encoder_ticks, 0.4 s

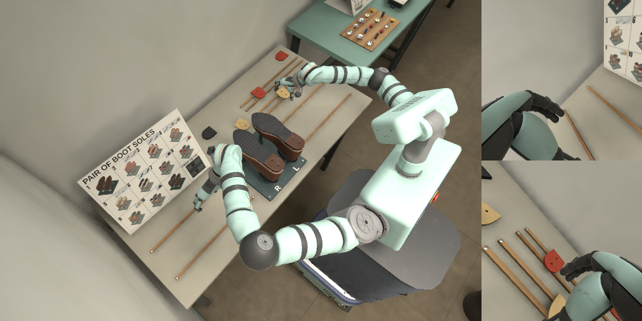R joints 71 52 -46 93 73 -90 76, 646 -190 100, 0 0 -100, 100 3 0, 74, tips 13 -4 105, 18 83 105, 4 83 105. L joints 122 88 -106 106 125 -127 173, 509 421 215, 3 -1 -100, 0 -100 1, 67, tips 13 0 105, 17 -79 105, 4 -79 106. Torso joints 158. Base. Camera 178 613 1158, 32 -35 -88, -74 -67 -1
2858,2643,1519,3111,2884,1024,2914,74,13,-4,105,18,83,105,4,83,105,3438,3046,842,3255,3465,608,4012,67,13,0,105,17,-79,105,4,-79,106,158,0,0,2048

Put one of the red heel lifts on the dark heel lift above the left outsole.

2855,2641,1520,3098,2883,1035,2901,74,13,-3,105,18,83,105,4,83,105,3438,3033,841,3246,3468,607,4015,67,13,0,105,17,-80,105,4,-79,106,158,11,-11,2048
